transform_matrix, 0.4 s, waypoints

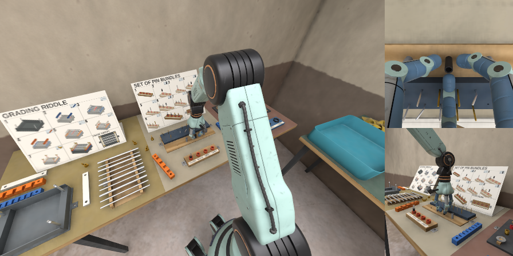R 458 -196 34, 0 0 -100, 65 76 0, 23, tips 0 -20 146, 17 10 147, -17 10 146. Base. Camera 38 160 638, 56 -44 -71, -62 -79 0
matrix: -0.763 0.647 0.003 0.458 0.647 0.763 -0.002 -0.196 -0.003 0.001 -1.000 0.034; gripper: 0.023; thumb: 0.000 -0.020 0.146; index: 0.017 0.010 0.147; middle: -0.017 0.010 0.146
base: 0.000 0.000 0.000

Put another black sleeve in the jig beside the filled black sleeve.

gripper: 0.011; thumb: 0.000 -0.014 0.146; index: 0.011 0.006 0.147; middle: -0.012 0.006 0.147
